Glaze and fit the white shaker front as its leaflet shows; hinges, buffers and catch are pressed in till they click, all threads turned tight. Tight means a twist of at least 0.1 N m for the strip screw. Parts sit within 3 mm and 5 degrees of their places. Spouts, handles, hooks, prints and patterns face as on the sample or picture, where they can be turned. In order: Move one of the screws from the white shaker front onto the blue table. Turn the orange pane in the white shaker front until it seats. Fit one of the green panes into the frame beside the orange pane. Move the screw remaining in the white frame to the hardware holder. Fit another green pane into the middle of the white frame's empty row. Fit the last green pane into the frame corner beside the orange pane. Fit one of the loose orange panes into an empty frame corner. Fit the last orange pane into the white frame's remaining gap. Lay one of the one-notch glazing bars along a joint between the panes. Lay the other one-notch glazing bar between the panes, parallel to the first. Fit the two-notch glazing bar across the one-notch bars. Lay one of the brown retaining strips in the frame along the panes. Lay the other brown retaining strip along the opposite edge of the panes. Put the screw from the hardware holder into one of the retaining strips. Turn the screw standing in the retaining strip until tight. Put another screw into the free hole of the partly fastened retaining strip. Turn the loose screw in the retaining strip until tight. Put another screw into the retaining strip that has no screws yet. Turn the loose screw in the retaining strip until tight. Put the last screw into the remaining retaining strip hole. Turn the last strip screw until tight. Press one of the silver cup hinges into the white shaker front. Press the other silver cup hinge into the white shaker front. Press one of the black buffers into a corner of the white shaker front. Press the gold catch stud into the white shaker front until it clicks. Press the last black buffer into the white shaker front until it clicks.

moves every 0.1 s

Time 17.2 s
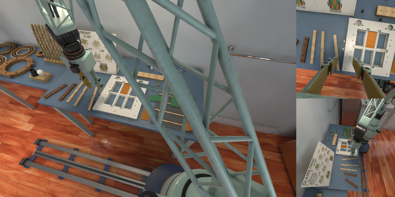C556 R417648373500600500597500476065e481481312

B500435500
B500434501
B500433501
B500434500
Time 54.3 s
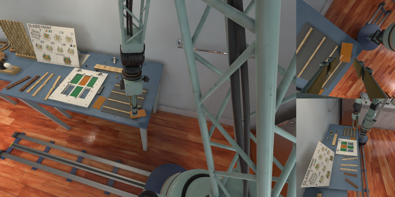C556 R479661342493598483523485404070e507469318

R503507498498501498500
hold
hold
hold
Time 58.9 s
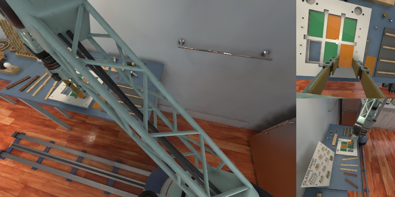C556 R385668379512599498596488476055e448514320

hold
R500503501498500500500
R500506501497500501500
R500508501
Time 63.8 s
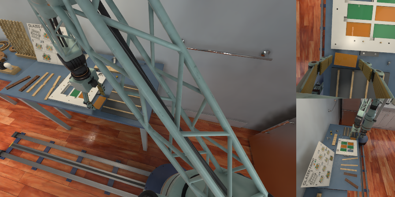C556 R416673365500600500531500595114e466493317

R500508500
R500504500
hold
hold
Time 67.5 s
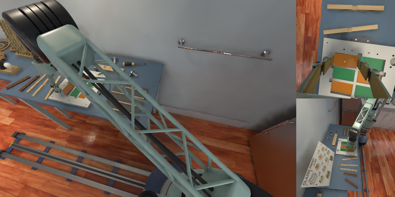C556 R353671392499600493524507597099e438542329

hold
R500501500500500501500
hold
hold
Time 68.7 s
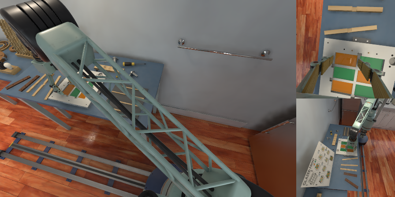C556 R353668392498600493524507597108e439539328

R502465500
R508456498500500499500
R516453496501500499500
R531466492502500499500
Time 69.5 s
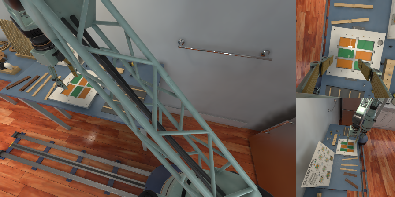C556 R373647387498600498524502597108e455506320

R523502494
R511501497
hold
R500501500500500498500
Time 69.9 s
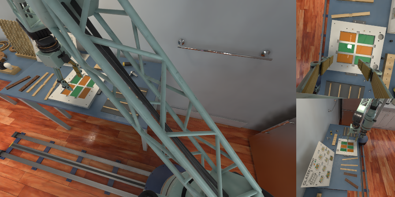C556 R382648385498600500524500597108e458501318

hold
hold
B500501500
B500505500
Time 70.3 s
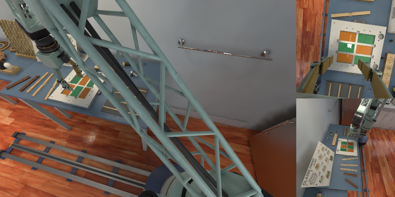C556 R382648385500600500524500597108e458502318

B500514500
B500524500
B500533500
B500541500
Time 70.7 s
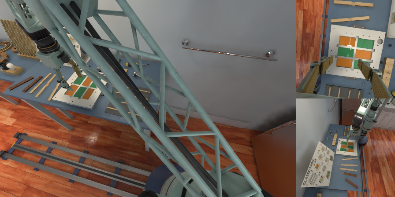C556 R382648385500600500524500597108e458501318

B500549500
B501555500
B501559500
B500562499
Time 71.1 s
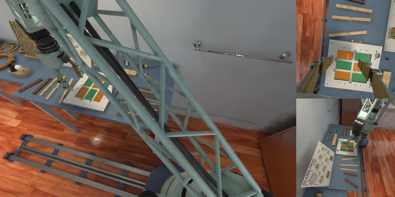C556 R382648385500600500524500597108e458501318

B500564500
B500564500
B500562500
B501560500
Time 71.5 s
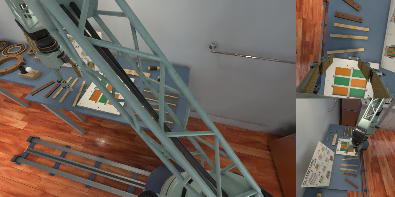C556 R382648385500600500524500597108e455502319

B501556500
B500549499
B500542500
B500534500
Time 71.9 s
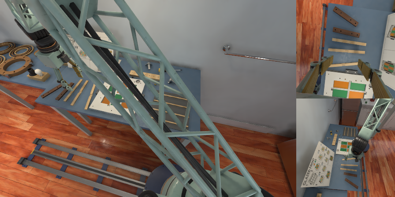C556 R382648385500600500524500597108e458502318

B500525500
B500516500
hold
hold
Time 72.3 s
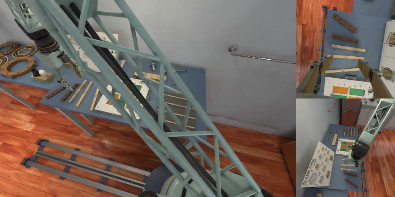C556 R382648385501600500524500597108e458502318

hold
hold
hold
hold
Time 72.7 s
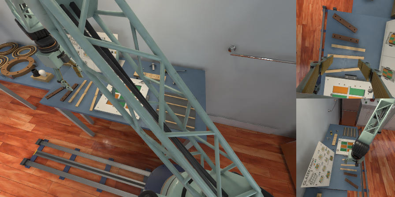C556 R382648385500600500524500597108e458502318

R500501500500505500460
R501503500500512500460
R501505500500519500460
R501507500500525500460
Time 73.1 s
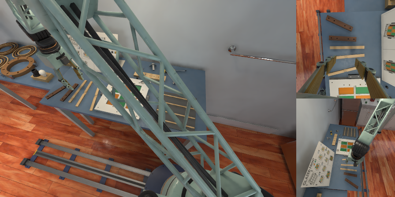C556 R382649385500600500540500592083e458502318

R502508500500530500460
R502508500500532500463
R502508500500533500500
R502509500500534500500
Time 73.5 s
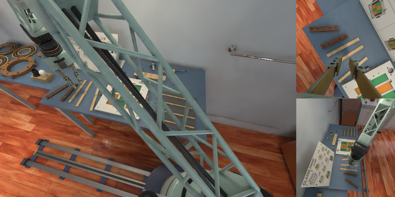C556 R383653385500600500582500557032e457504319

R502509500500534500500
R502508500500533500500
R502508500500533500500
R502509500500533500500
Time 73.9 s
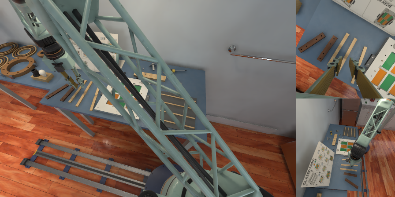C556 R384656385500600500599500516032e456505320

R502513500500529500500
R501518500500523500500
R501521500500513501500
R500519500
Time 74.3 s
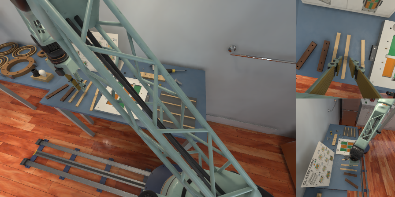C556 R384664385500600499598500482032e455508322

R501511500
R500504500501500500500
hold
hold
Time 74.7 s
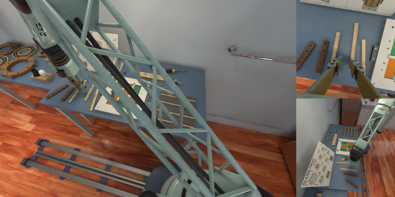C556 R385666385500600500598500481032e454510323

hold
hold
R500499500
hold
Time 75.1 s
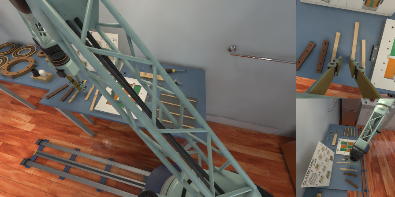C556 R385666385500600500598500481032e454509322

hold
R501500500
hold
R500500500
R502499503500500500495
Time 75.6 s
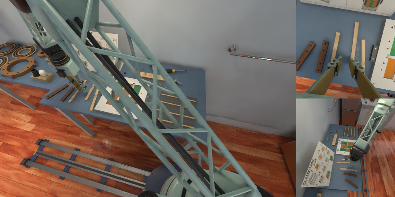C556 R385666385500600500598500481032e455509322

R508497510
R516496519500499500500
R523498529499498500500
R523501529
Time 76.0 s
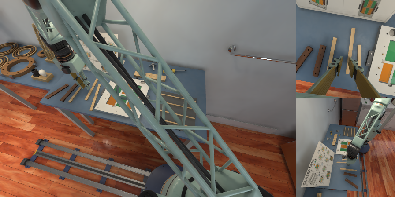C556 R391665393500600500599500483027e459509327

R518505522500499500500
R510505511
hold
hold
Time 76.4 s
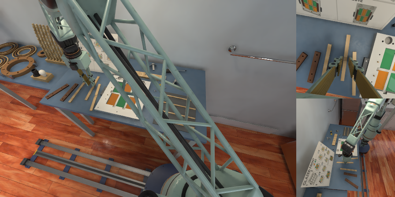C556 R396667399500600499599500484027e462511331

hold
hold
R500508500
R499516499
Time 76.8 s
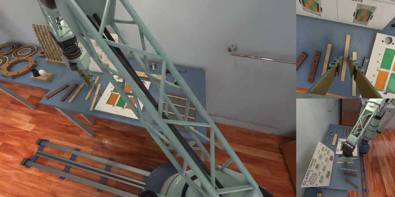C556 R396667399500600500599500484027e461511331

R499519499
R500514499
R500510500
R500509500
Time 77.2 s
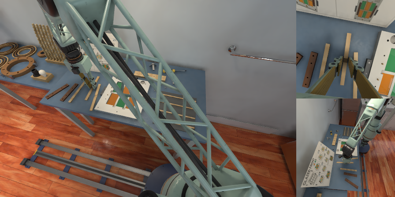C556 R396674398500600500599500484027e459515333

hold
hold
hold
R500500500500500500483
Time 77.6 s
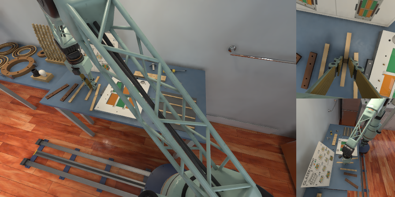C556 R396675398500600500599500484027e459516333

hold
hold
hold
hold
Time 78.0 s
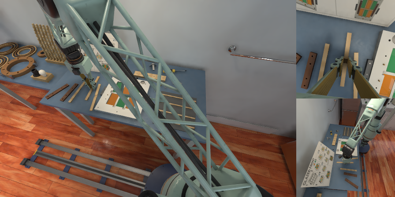C556 R396675398500600500599500484017e459516333

hold
R500499500
R500491500
R502482499
R510472497500500499500
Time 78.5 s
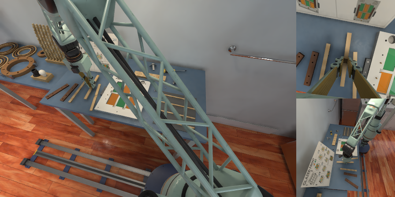C556 R397670398500600500599500484017e460513332

R520469494
R536477489499501498500
R549492486498502497500
R555501484498503496500
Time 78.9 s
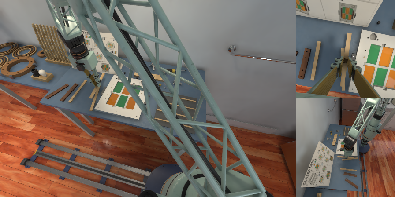C556 R414663393501600500598499482017e469500328

R557500483498503495500
R556500483498502495500
R555501484498502495500
R552501484498503495500
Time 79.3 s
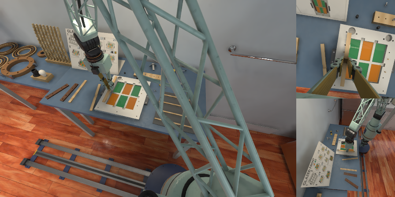C556 R437663386505600499598495478017e480490326

R547500486498503495500
R536505489
R523510494498501496500
R511514497
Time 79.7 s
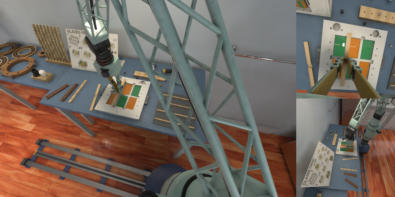C556 R451665382509600497597491476017e486486327

R503515499
R500510500
hold
hold
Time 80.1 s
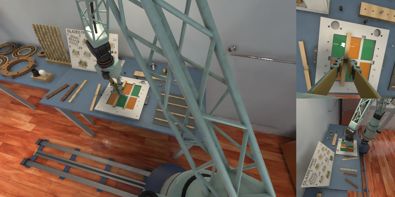C556 R451669382510599497596489476017e484489329

R500502500
R500504500
R500504500
R500503500
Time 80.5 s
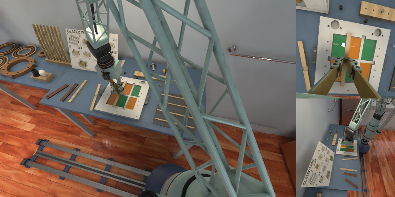C556 R451670382510599497596489476017e484490329

R499502500
R498501500501500501500
R499501500501500503500
R501502500501500506500
